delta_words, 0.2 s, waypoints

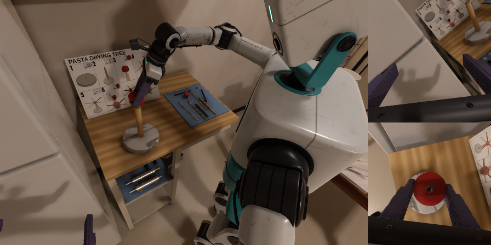R -145 454 561, -44 89 -8, -18 0 98, 59. L -221 399 96, -38 33 87, 88 43 21, 128. Base. Camera 716, 6 72 69, 100 -9 0

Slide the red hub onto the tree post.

R down 10 cw 1 close 10 L away 1 B500500500
